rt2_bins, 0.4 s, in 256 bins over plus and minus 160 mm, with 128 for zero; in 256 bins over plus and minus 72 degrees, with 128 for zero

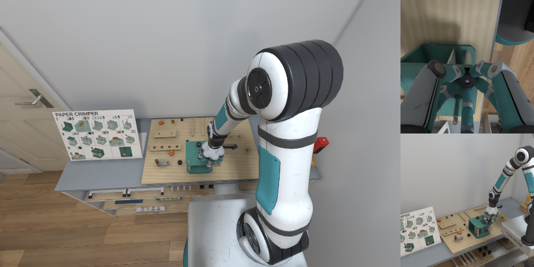R 410 113 144, 2 6 -100, -60 80 4, 23, tips 0 -20 146, 19 -6 146, 12 16 146, -12 16 146, -19 -6 146. Base. Camera 15 184 905, 59 -3 -81, -5 -100 0

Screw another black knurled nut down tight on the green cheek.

0 128 128 128 128 134 46 243 128 134 125 121 130 123 123 122 123 133 122 123 135 130 123 128 128 128
